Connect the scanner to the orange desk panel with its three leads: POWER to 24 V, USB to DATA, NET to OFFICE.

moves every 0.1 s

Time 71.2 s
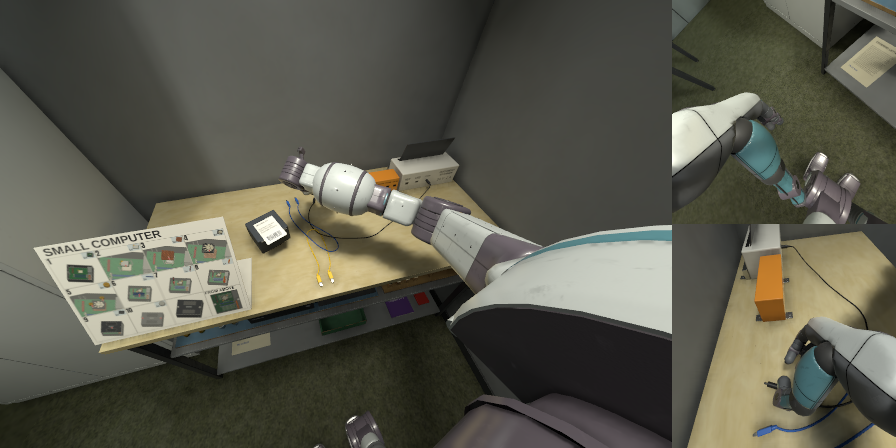C550 R478661427472581552594535496013t524535633i526582635m509554593e563609345 L440711212547588508588453507119t521514652i530370654m506370654e478619105 E469549

R484505499
hold
hold
hold
R500501500
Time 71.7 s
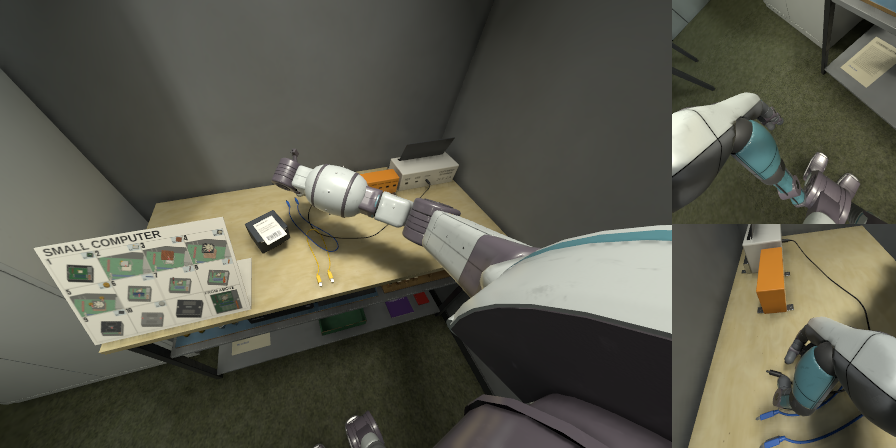C550 R474662427472581552594535496013t524535633i526582635m509554593e559610345 L440711212547588508588453507119t521514652i530370654m506370654e477619105 E469549

hold
hold
hold
R500501500
hold
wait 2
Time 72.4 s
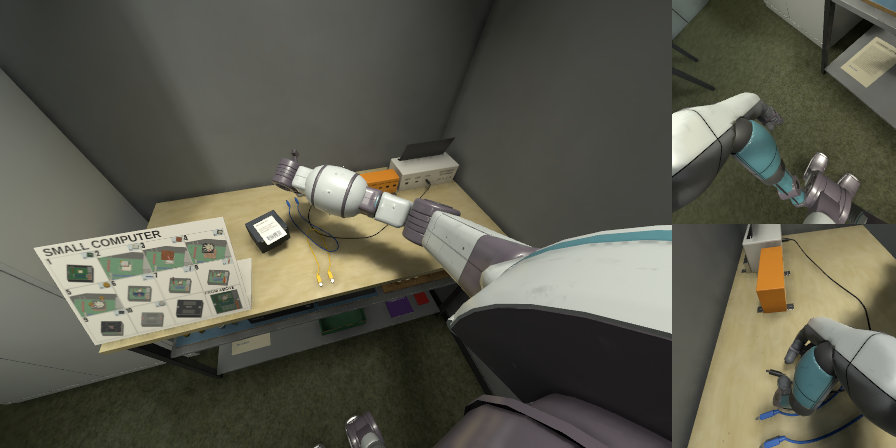C550 R474663427472581552594535496013t524535633i526582635m509554593e559610345 L440711212547588508588453507119t521514652i530370654m506370654e477619105 E469549

R499505503499501493500
R499510505499501486500
R497514506499501481500
R498515506500502481500
R498516507500502483500
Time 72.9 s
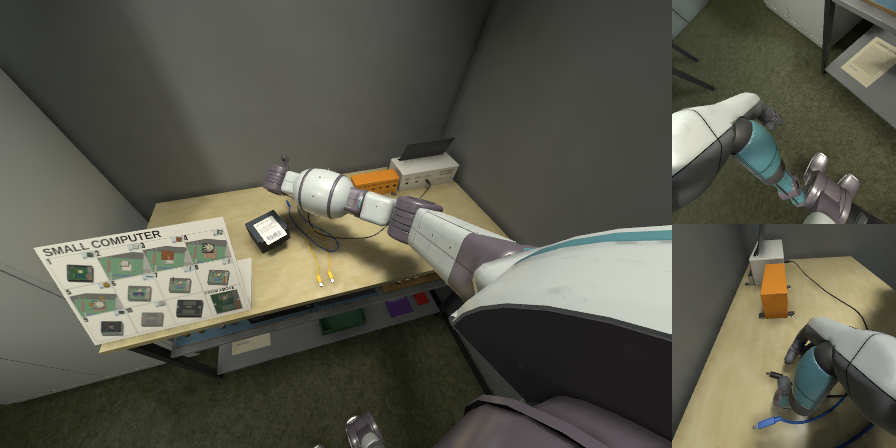C550 R474668429491585551599514495013t524534633i526582635m509554593e547609347 L440711212547588508588453507119t521514652i530370654m506370654e478619105 E469549

R499518508500501485500e465494502
R500518508500501490500
R500515507500500496500
R500509504
hold
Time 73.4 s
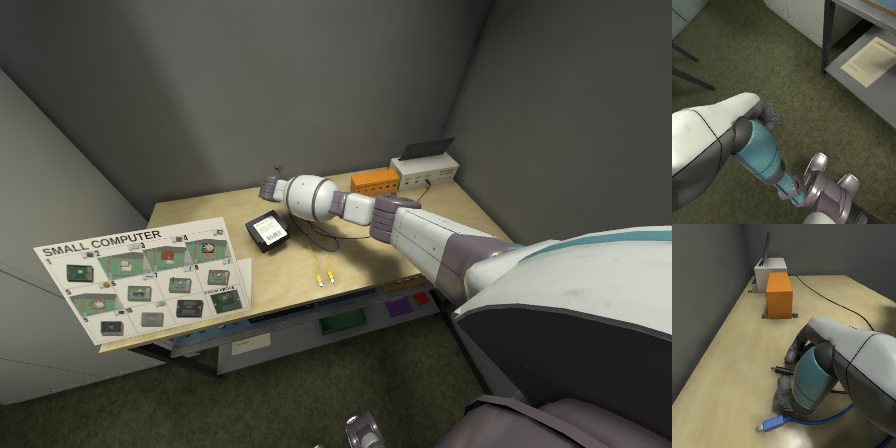C550 R474676432504586551600500494013t524534633i526582635m509554593e536607346 L440711212547588508588453507119t521514652i530370654m506370654e478619105 E469549

hold
hold
hold
R500502500
R501504500
hold
